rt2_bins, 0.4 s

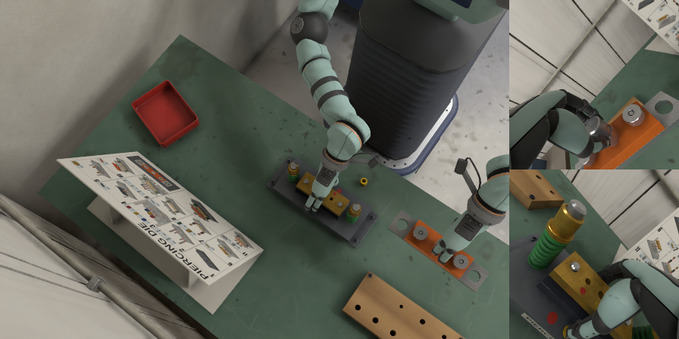R 604 62 45, 0 0 -100, 100 0 0, 66, tips 13 0 105, 18 78 105, 3 78 105. L 604 332 243, 8 0 -100, -100 0 -8, 16, tips 12 -25 104, 19 -55 105, 3 -51 105. Base. Camera 957 218 1303, -23 -25 -94, -60 79 -6

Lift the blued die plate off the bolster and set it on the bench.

0 128 129 127 128 128 128 54 128 129 128 128 125 128 128 126 128 128 128 128 128 128 128 253 128 128 128 128 128 128 128 128 128 128 128 128
